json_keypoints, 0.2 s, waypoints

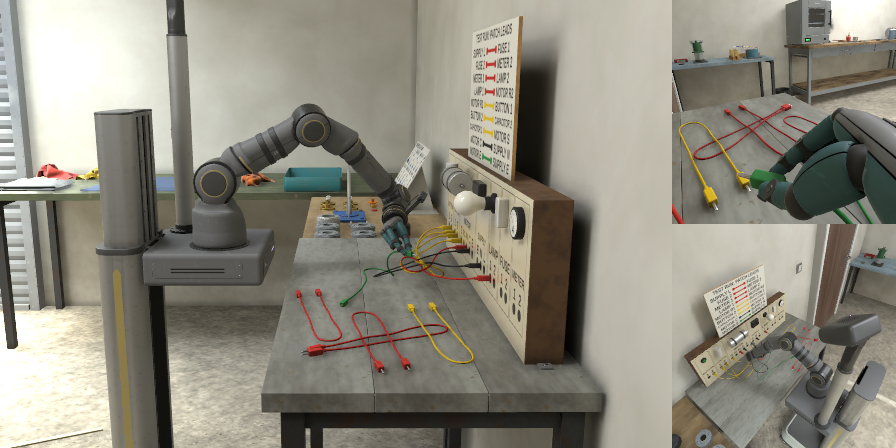R 514 -71 104, 44 -64 -63, -74 -66 15, 0, tips 14 31 104, 14 48 105, 4 34 54. Base. Camera 372 -1631 499, -1 98 -21, 100 1 0
{"arm": {"points": [461.3, 6.1, 179.7, 521.0, -64.0, 102.1, 506.3, -77.2, 105.2], "thumb": [13.9, 30.5, 104.1], "index": [13.6, 48.3, 105.2], "middle": [4.4, 33.8, 53.8]}, "base": [0.0, 0.0, 0.000]}

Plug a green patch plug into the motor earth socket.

{"arm": {"points": [473.7, 19.3, 187.6, 552.6, -28.6, 110.4, 543.6, -46.0, 114.5], "thumb": [16.7, 60.6, 87.5], "index": [19.4, 19.1, 87.7], "middle": [4.3, 33.7, 53.8]}, "base": [0.0, 0.1, 0.000]}
